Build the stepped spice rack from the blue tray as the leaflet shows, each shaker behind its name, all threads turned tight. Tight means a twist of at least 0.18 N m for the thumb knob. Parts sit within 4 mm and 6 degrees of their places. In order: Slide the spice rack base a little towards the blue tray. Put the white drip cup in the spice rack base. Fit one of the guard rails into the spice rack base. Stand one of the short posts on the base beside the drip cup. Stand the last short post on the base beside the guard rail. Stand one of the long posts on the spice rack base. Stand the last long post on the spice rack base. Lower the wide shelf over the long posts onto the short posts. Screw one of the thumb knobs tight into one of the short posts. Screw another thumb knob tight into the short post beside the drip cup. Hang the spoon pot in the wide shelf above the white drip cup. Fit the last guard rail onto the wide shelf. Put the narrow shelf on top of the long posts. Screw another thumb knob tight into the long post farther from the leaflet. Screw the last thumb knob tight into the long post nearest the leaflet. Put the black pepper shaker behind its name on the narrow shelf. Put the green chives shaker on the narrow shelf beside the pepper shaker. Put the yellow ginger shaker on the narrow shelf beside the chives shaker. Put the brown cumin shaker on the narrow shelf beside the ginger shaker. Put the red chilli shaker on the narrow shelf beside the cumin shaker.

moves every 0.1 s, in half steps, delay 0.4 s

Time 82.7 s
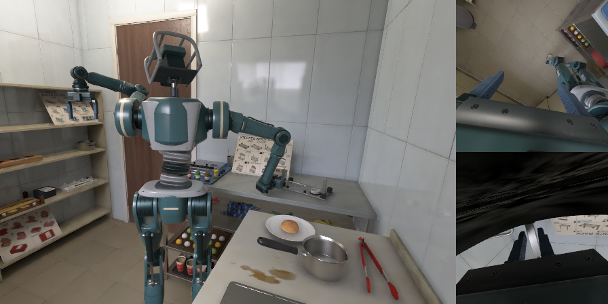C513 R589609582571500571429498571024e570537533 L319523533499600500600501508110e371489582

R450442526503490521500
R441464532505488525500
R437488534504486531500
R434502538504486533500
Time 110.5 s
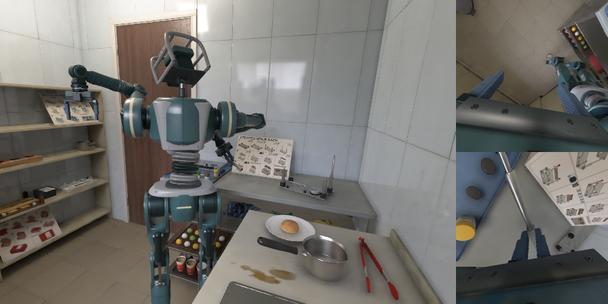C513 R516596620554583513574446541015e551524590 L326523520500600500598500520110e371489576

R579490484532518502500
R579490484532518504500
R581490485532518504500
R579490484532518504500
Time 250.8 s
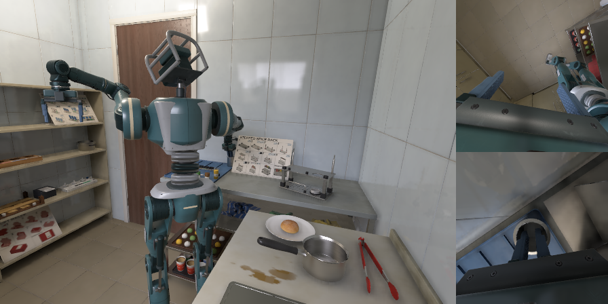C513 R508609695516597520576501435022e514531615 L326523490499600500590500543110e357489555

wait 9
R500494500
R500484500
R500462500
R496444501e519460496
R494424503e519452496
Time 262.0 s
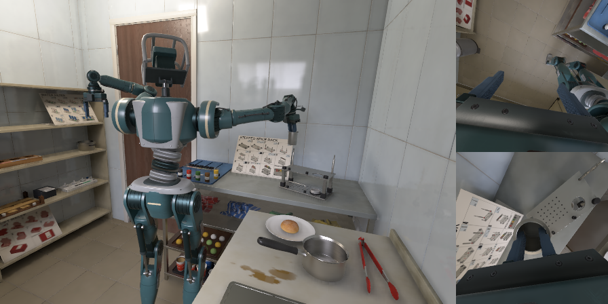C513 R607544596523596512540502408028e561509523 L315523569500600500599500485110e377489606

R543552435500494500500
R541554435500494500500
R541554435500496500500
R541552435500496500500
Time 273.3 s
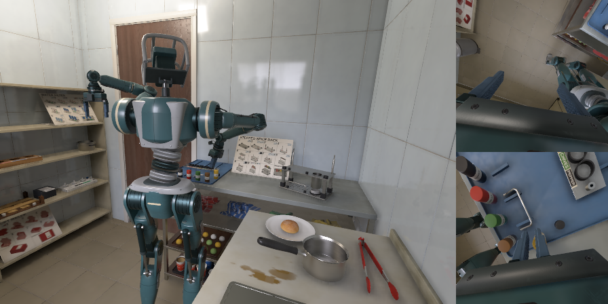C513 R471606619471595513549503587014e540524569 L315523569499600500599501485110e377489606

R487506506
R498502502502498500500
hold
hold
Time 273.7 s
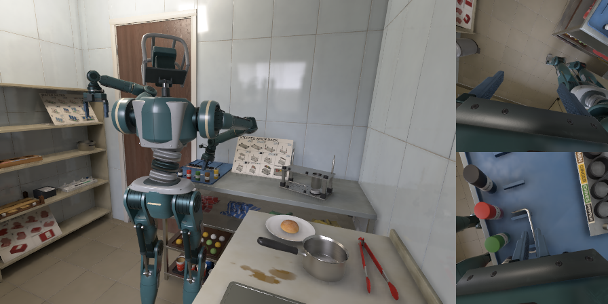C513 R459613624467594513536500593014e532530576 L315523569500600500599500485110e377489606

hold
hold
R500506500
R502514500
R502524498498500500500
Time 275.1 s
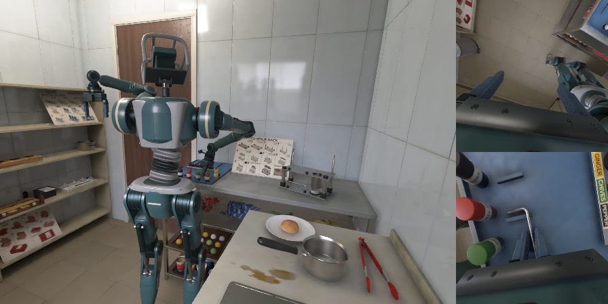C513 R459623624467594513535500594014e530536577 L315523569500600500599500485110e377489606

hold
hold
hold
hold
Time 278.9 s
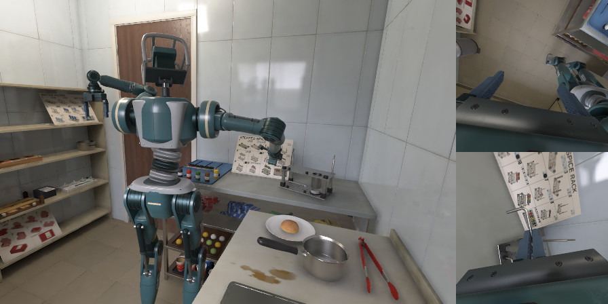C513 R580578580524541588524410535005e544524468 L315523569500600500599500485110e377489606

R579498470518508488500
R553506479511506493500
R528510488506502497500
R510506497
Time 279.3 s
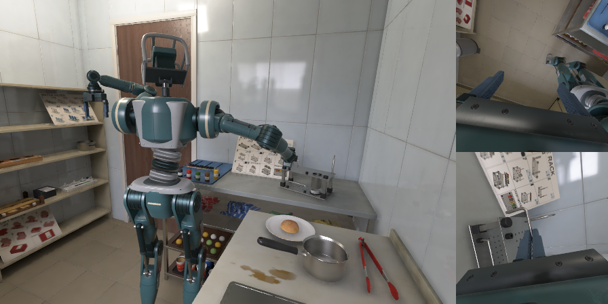C513 R600574572532523592516403519005e542531466 L315523569500600500599500485110e377489606

R502502500
hold
hold
R500504500
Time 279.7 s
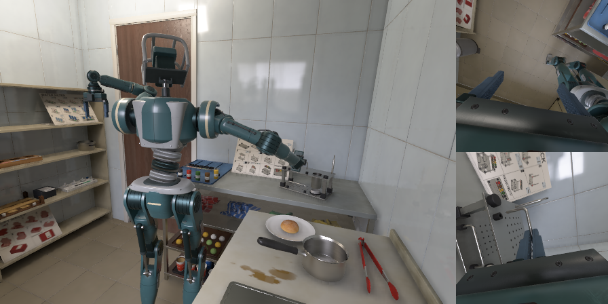C513 R608576569535516592513402513005e542536468 L315523569500600500599500485110e377489606

R502508498
R502512498500500498500
R500514498
R500514498
R500512500
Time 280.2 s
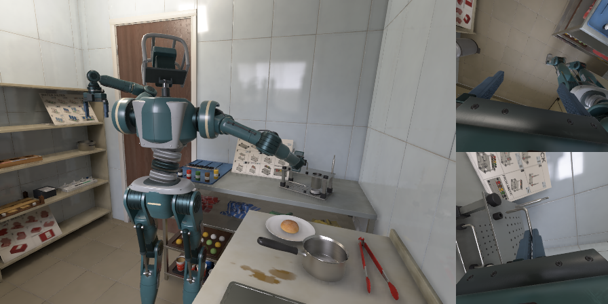C513 R608576569535517592513402513005e542536468 L315523569500600500599500485110e377489606

R500510500
R500506500
hold
hold
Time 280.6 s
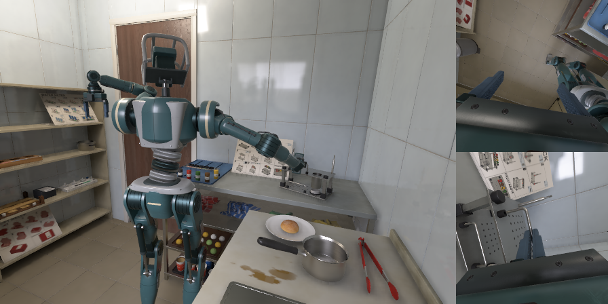C513 R609579569535516592512402513005e542539469 L315523569500600500599500485110e377489606

R500502500
R500504500
R500508500
R500510500
R500510500
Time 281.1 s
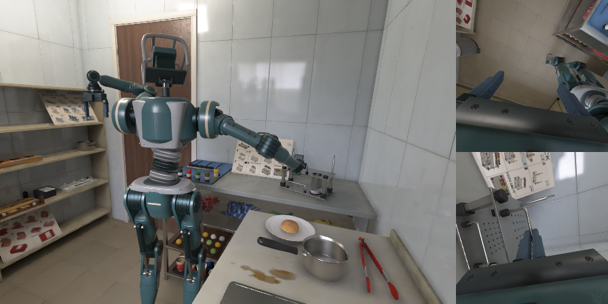C513 R609580569535516592512402513005e542539469 L315523569500600500599500485110e377489606

R500508498
hold
hold
R500502500500500500510
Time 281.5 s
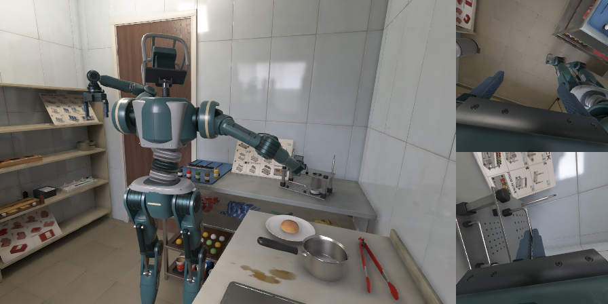C513 R608582569535516592512402513005e542540470 L315523569500600500599500485110e377489606

hold
hold
hold
R499498496
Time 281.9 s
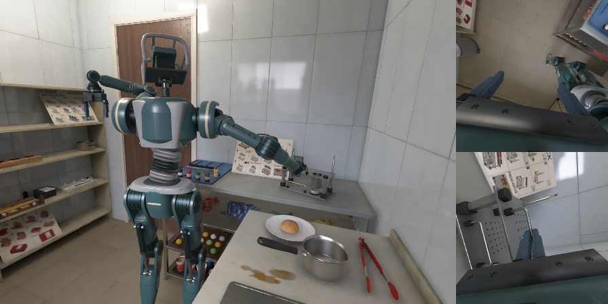C513 R608583569535516592512401513007e542541470 L315523569500600500599500485110e377489606

R495496489
R493488481
R489472474
R491448477
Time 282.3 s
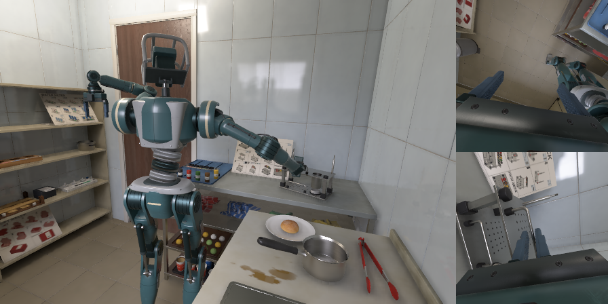C513 R608583568535516592512401513015e542541469 L315523569500600500599500485110e377489606

R496422485
R499406494
R498400500
R500414502
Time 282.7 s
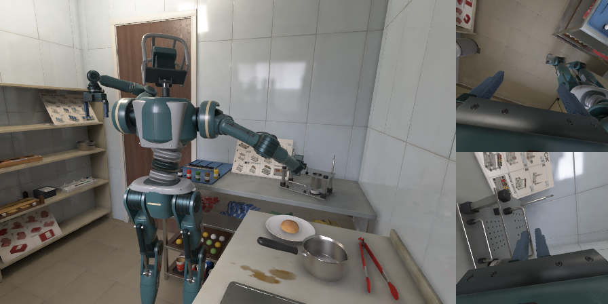C513 R606577564535516592512402513015e539536464 L315523569499600500599501485110e377489606

R500440502
R502466500
R500486500
R500496500
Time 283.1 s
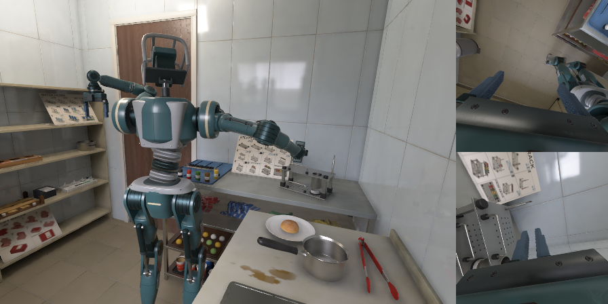C513 R606557563535516592512402513015e538522461 L315523569499600500599501485110e377489606

hold
hold
hold
hold
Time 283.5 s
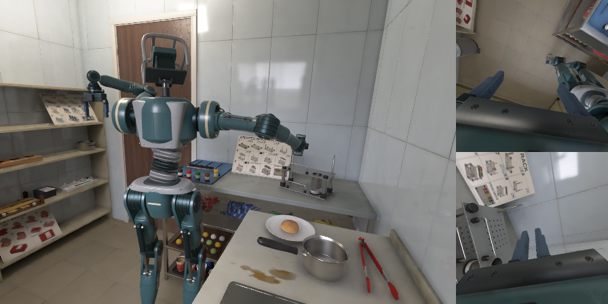C513 R606552563535516592512401513015e538519460 L315523569500600500599501485110e377489606

R500502498
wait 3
B500499503
B498497513
B497493526
B495489540
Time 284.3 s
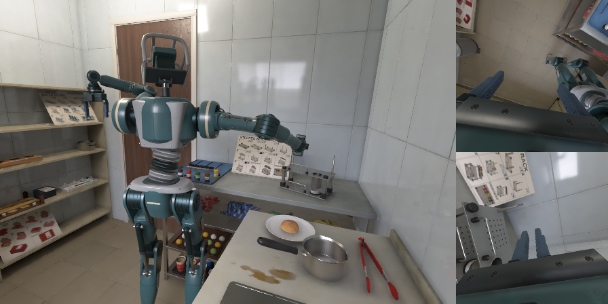C513 R606553563535516592512401513015e538519460 L315523569500600500599500485110e377489606

B494486551
B493484561
B493482568
B492481573
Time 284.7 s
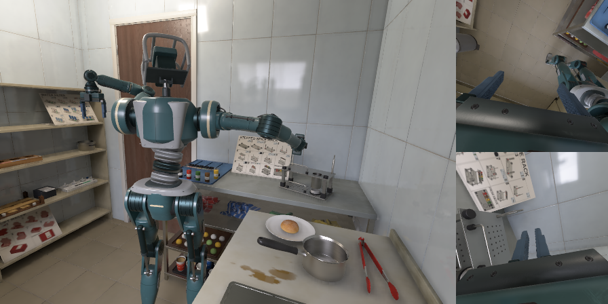C513 R604552574528516595511401513015e544519467 L314523560500600500600500492110e373489600

B492480575
B492480575
B492481571
B493483565
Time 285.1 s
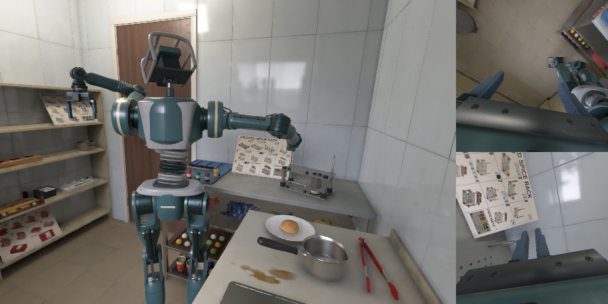C513 R596552604509516598508401515015e558519487 L314523533500600500599500512110e364489584

B494485557
B495488547
B496491535
B498495522
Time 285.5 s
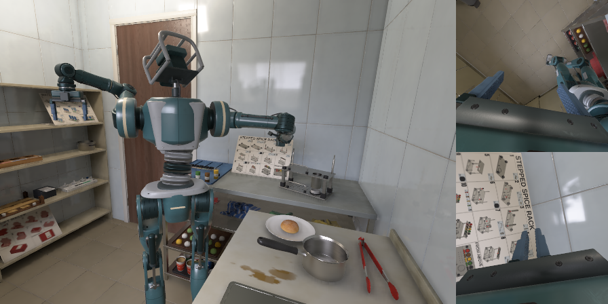C513 R578553637486516598504401517015e568519512 L321523501499600500594500535110e358489565

hold
hold
hold
hold
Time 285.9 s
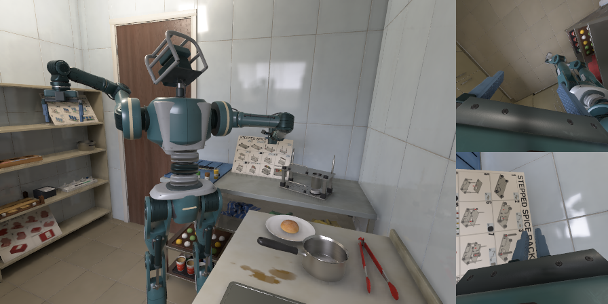C513 R570553648477516596502401517015e571519525 L326522490499600500590500543110e356489555

hold
hold
R498500500500500500540
R490506503496500499540
R475512505492500501540
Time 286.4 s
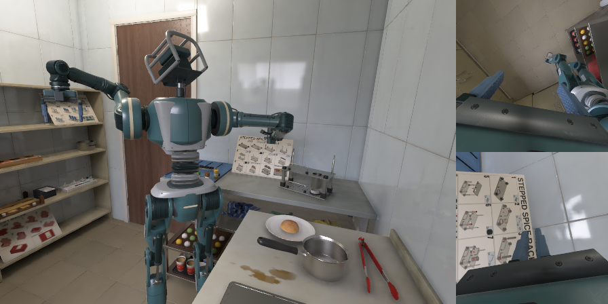C513 R569553648477516596502401517015e571519525 L325523490499600500590500543110e356489555

R450524511484502502540
R429534515475502503540
R417540517469502504534
R413544518467504504500
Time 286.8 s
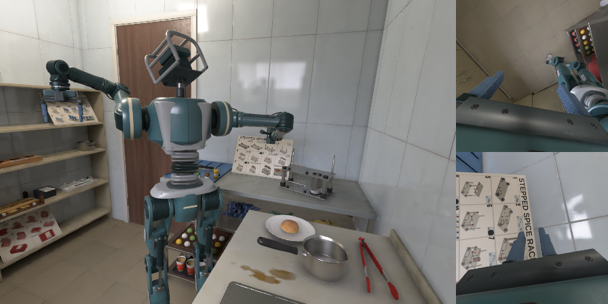C513 R567554649477519595503402520037e571518526 L325523490499600500590501543110e356489555

R411546518469506502500
R411544518469506502500
R411542516467506502500
R411544516467506502500
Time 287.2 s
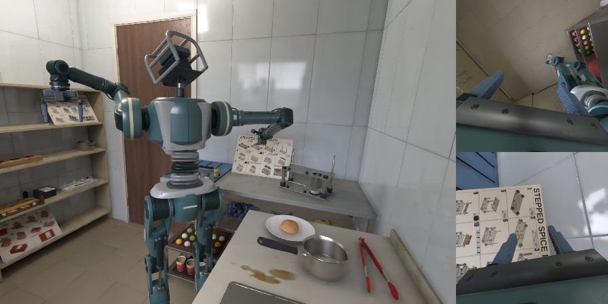C513 R550562653478538590506408540073e572512535 L325523490499600500590501543110e356489555

R411544516469506502500
R411544516469506502500
R411544514469508502500
R411544514467508502500
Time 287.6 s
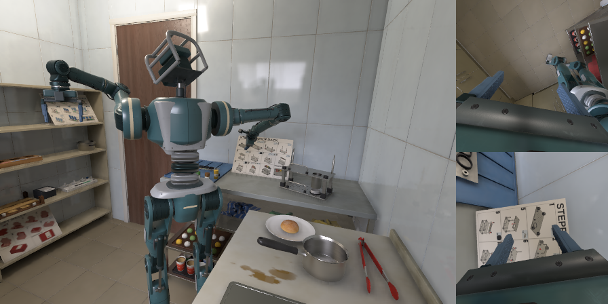C513 R530571657481557580509420560080e571508552 L325523490499600500590501543110e356489555

R411544516468508500500
R413546516470508498500
R413546514470510498500
R413546514470510498500e434546586
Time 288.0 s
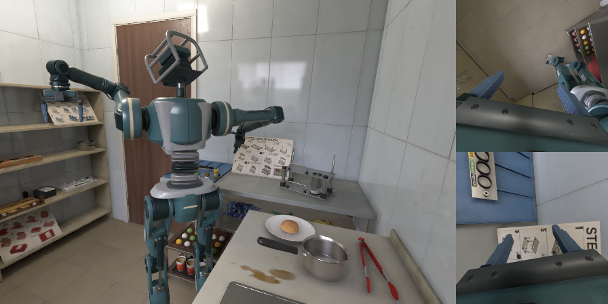C513 R509582661484576563515439578080e566515571 L325523490499600500590500543110e356489555

R411544514470510498500
R411544514472510498500
R412546512470510498500
R413546514470510496500
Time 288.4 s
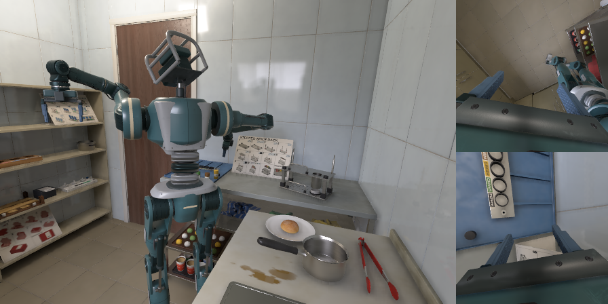C513 R492591663488588547520456588080e554526590 L325523490499600500590501543110e356489555

R411544514471512494500
R413544514473512494500
R416542513474510497500
R424538512476510495500
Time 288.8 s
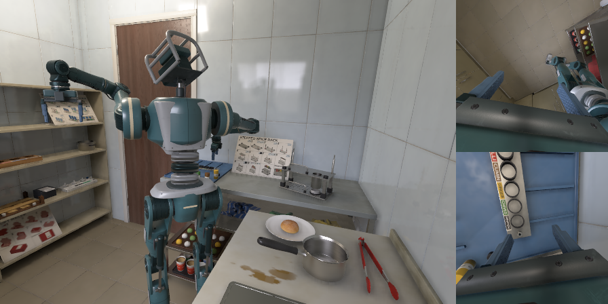C513 R473601666493596526526477594080e535535606 L325523490499600500590501543110e356489555

R444526509482508496500
R467516506488504498500
R488508502
hold
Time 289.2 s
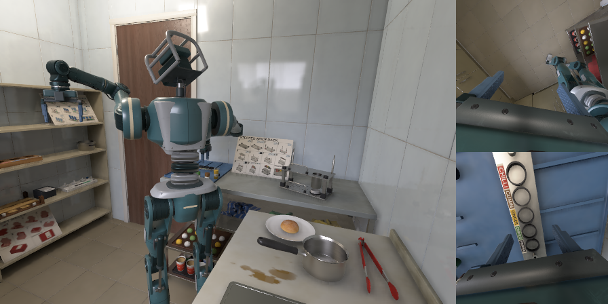C513 R455610669497600506533495594080e509541614 L325523490499600500590501543110e356489555

R500500500
hold
hold
R502506500
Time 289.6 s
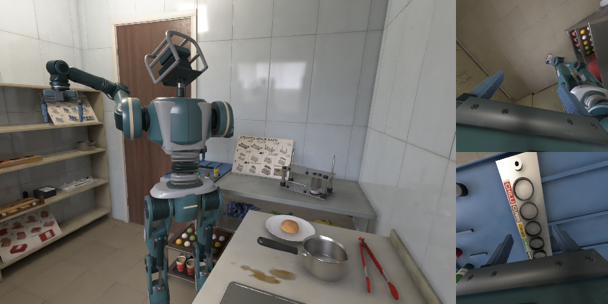C513 R450613670498600500534500594080e500542615 L325523490499600500590501543110e356489555

R506514501500502498500
R506524501
R504530501
R504534501
R502530500
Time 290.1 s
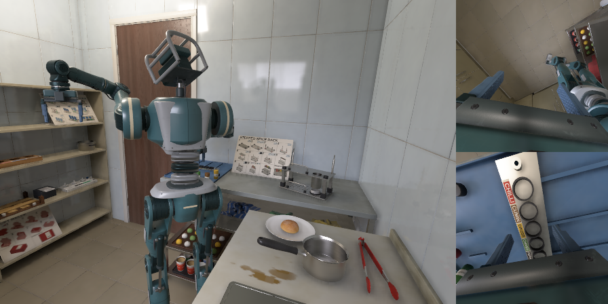C513 R451614670499600501535500594080e500543615 L325523490499600500590500543110e356489555

R500520502
R500512500
hold
R500502500
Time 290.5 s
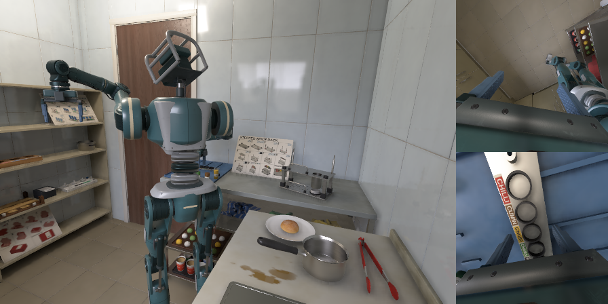C513 R451621670499600501535500594080e498546614 L325523490499600500590501543110e356489555

hold
hold
R500500500500500500460
R500500500500500500460
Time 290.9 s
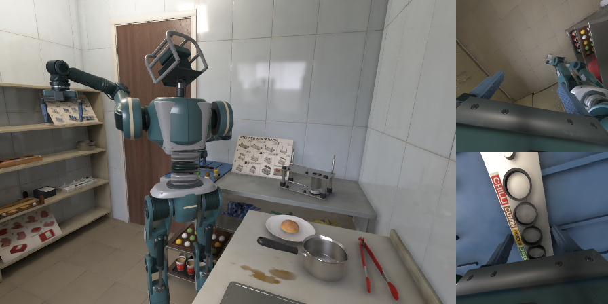C513 R451622670499600501535500594080e497547613 L325523490499600500590500543110e356489555

R500500500500500500460
R500500500500500500460
R500500500500500500490
R500500500500500500490
R500500500500500500490
hold
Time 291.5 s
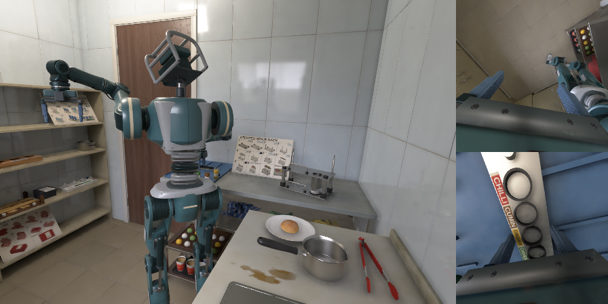C513 R451622670499600501535500594072e497547613 L325523490499600500590500543110e356489555

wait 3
R500492500
R502482500e512486504
R511470495e529480506
R524462489500502500500
R545458480500504500500
R565458470500504500500
R578458462500504500500
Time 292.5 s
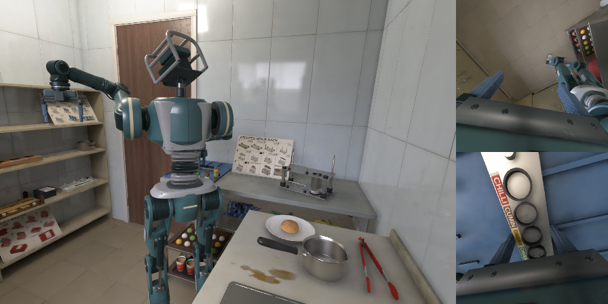C513 R452619670499600501535499594072e500545614 L325523490500600500590500543110e356489555

R584458459498504500500
R589458458498506500500
R591460456498506500500
R593458456500506500500
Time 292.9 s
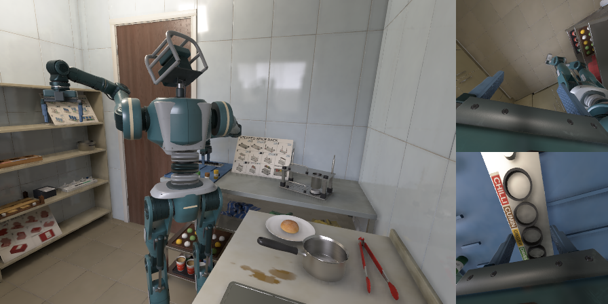C513 R467609663499600502538499592072e519540612 L325523490500600500590500543110e356489555

R593458456
R593458456498504500500
R593460456498506500500
R593458456498506500500
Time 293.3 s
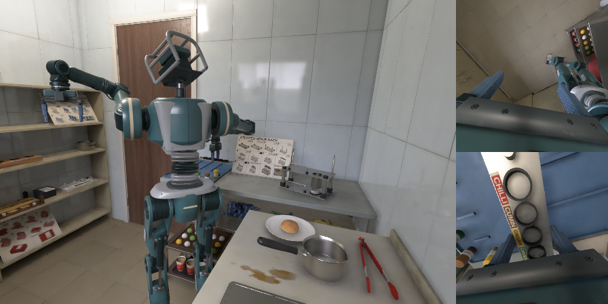C513 R484601654499600502542498591072e539534603 L325523490500600500590500543110e356489555

R593458456498506500500
R593458456500506500500
R593458456500504500500
R591458456500504500500
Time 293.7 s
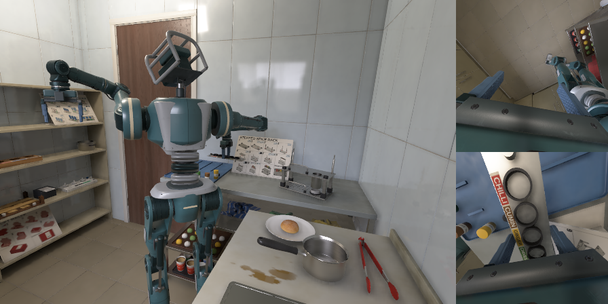C513 R504593645499600502545499589072e555526590 L325523490500600500590500543110e356489555

R590458458498506500500
R592458458498506500500e527468423
R593458456500506500500
R591460456500506500500
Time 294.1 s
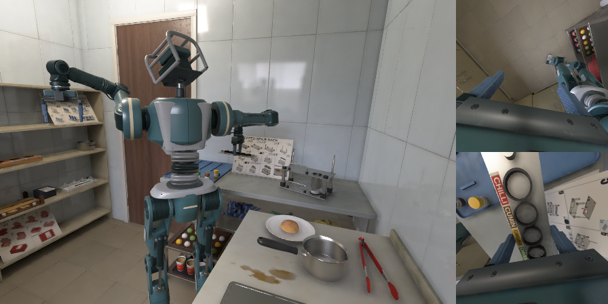C513 R524584635499600502548498588072e566516573 L325523490499600500590501543110e356489555

R593460456
R592458458500504498500
R591458456500506498500
R591458456500506500500e500490439
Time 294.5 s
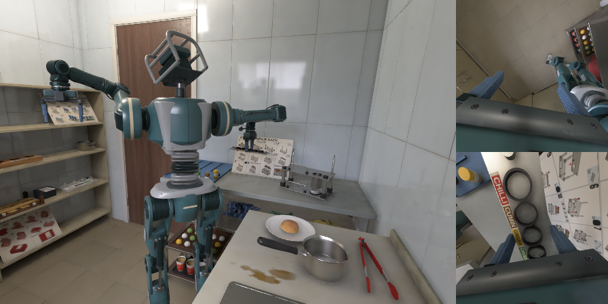C513 R546574625499600502552499585072e570508555 L325523490499600500590501543110e356489555

R593460456500506500500
R593464456498506500500
R592470458498506498500
R590482458500506498500
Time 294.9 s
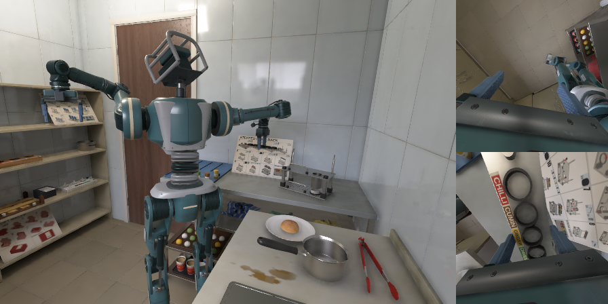C513 R564566616500600502554498584072e571504541 L325523490499600500590500543110e356489555

R591492456500506500500
R593496456500506500500
R593498456500506498500
R591498456500504498500
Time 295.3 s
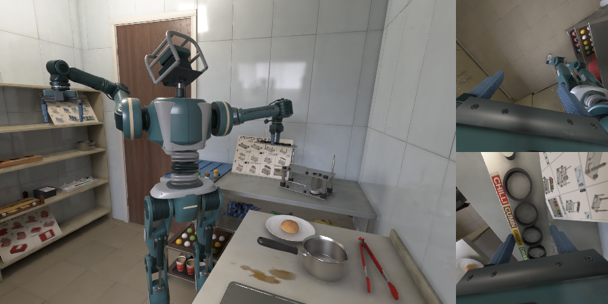C513 R584561607500600502558498581072e570502532 L325523490500600500590500543110e356489555

R591500456500504498500
R590500458500506498500
R590502458498506500500
R588504459498506500500
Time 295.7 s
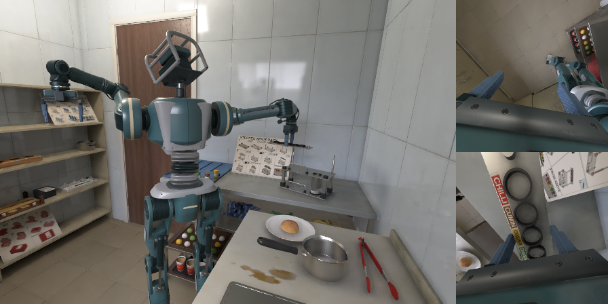C513 R604560597500600502561498579072e570503529 L325523490500600500590500543110e356489555

R580508462500504498500
R558508474500504498500
R536506485
R517504494
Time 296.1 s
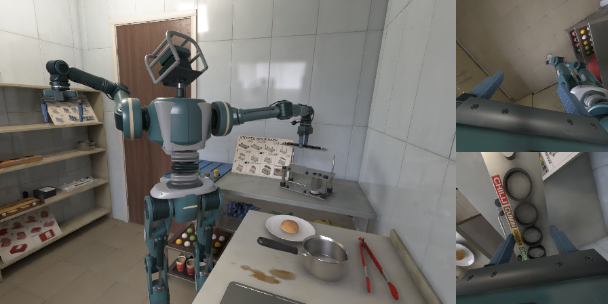C513 R624561588500600502564499577072e571505533 L325523490500600500590500543110e356489555

hold
hold
hold
R500500502
